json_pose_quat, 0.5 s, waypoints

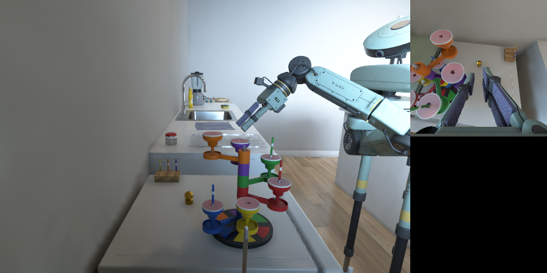R 726 157 1124, 70 8 -71, 12 -99 0, 17. Base. Camera 867 972 1292, -1 -97 -25, -100 1 0
{"arm": {"position": [0.726, 0.157, 1.124], "rotation": [0.023, -0.922, -0.054, -0.382], "gripper": 0.017}, "base": [0.000, 0.000, 0.000]}

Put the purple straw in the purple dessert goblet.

{"arm": {"position": [0.859, 0.016, 1.069], "rotation": [0.012, -0.923, -0.034, -0.384]}}
